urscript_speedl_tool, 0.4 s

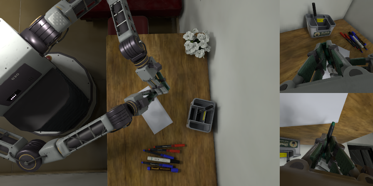R 62 1067 171, 57 66 49, -37 -32 87, 10. L 109 1026 186, 57 55 -60, -38 -47 -80, 12. Camera 1150, 1 99 16, 100 -1 0

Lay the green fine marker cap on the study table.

speedl(in_tool([0.000, 0.000, 0.000, 0.00, 0.00, 0.00]), a=5) # right
rq_move(255) # right
speedl(in_tool([0.024, 0.001, 0.000, 0.00, 0.00, 0.00]), a=5) # left
rq_move(255) # left
